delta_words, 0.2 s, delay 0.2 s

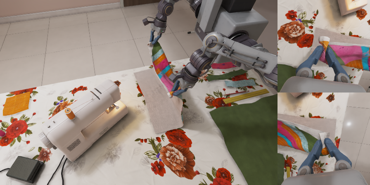R 75 565 787, -29 93 -21, -59 0 81, 3. L 154 565 434, -35 93 -8, -22 0 98, 3. Base. Camera 841, -1 80 61, 100 1 0

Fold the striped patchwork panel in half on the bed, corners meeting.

R right 17 down 49 away 3 tipaway 1 ccw 1 tipright 2 close 3 L right 18 down 48 away 5 tipaway 1 tipright 1 open 2 B500500500
